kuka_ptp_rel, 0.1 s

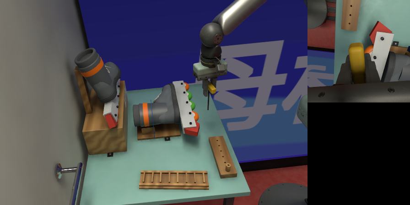R joints 46 30 53 105 -28 59 -83, 520 -45 251, 0 -1 -100, 98 21 0, 17. Torso joints 582. Base. Camera 750 792 833, -2 -81 -58, -99 8 -7

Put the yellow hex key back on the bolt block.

PTP_REL {A1 -0.41, A2 0.54, A3 2.05, A4 0.74, A5 -1.13, A6 0.17, A7 -3.63}
GRIP(0.0)
